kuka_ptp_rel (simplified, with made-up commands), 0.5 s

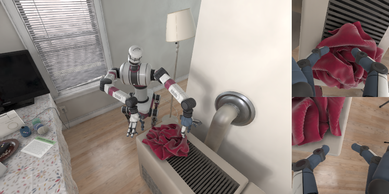R joints 134 -4 77 62 91 58 -85, 782 152 811, 37 29 -88, 86 -48 20, 47, tips 0 -33 145, 23 102 130, 0 32 147, -23 102 130. L joints 154 3 -45 60 44 -62 104, 785 494 847, 18 7 -98, 84 -53 12, 48, tips 0 33 145, 23 -102 129, 0 -32 147, -23 -102 129. Torso joints 29. Camera 1455 345 1615, -80 -16 -57, -18 98 -3

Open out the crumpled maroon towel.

R: PTP_REL {A1 -0.37, A2 -3.05, A3 -0.87, A4 -2.89, A5 -0.92, A6 0.27, A7 -0.95}
R: GRIP(47.5)
L: PTP_REL {A1 -1.55, A2 0.36, A3 -1.45, A4 -1.10, A5 1.76, A6 0.21, A7 9.53}
L: GRIP(47.9)
